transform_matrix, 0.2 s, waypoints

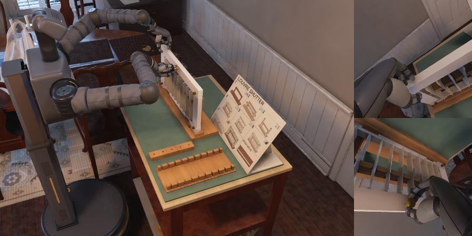R 619 -16 292, 100 -3 -4, -2 41 -91, 17, tips 15 33 123, 24 65 125, 7 64 124, -10 40 58, -21 40 52. L 638 163 319, 2 0 -100, -100 0 -2, 19, tips 15 -23 124, 15 -71 125, 6 -43 75, -10 -40 66, -21 -39 59. Base. Camera 47 -1435 1191, 30 72 -63, 92 -39 -1
right matrix: -0.040 -0.022 0.999 0.619 -0.913 0.407 -0.027 -0.016 -0.406 -0.913 -0.037 0.292; gripper: 0.017; thumb: 0.015 0.033 0.123; index: 0.024 0.065 0.125; middle: 0.007 0.064 0.124; ring: -0.010 0.040 0.058; little: -0.021 0.040 0.052
left matrix: 0.004 -1.000 0.025 0.638 -1.000 -0.004 -0.001 0.163 0.001 -0.025 -1.000 0.319; gripper: 0.019; thumb: 0.015 -0.023 0.124; index: 0.015 -0.071 0.125; middle: 0.006 -0.043 0.075; ring: -0.010 -0.040 0.066; little: -0.021 -0.039 0.059
base: 0.000 0.000 0.000

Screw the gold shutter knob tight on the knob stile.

right matrix: -0.042 -0.010 0.999 0.621 -0.659 0.752 -0.020 -0.015 -0.751 -0.659 -0.038 0.288; gripper: 0.002; thumb: 0.018 0.053 0.116; index: 0.022 0.056 0.122; middle: 0.006 0.056 0.121; ring: -0.010 0.041 0.057; little: -0.021 0.041 0.052
left matrix: 0.003 -1.000 0.002 0.639 -1.000 -0.003 0.004 0.164 -0.004 -0.002 -1.000 0.309; gripper: 0.020; thumb: 0.015 -0.024 0.125; index: 0.015 -0.072 0.126; middle: 0.006 -0.044 0.074; little: -0.021 -0.039 0.060
